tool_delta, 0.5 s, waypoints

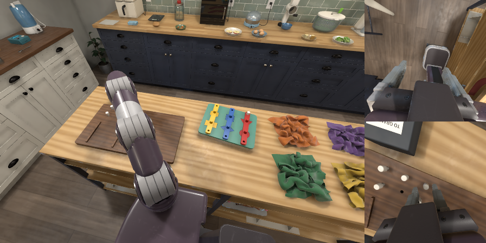R -331 661 658, -7 98 20, 93 0 36, 36. L -415 566 -226, 0 100 0, 21 0 98, 94. Base. Head -78 51. Camera 752, 0 78 62, 100 0 0

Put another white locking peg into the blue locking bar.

R493500538500500499500 L500500500 B500500500
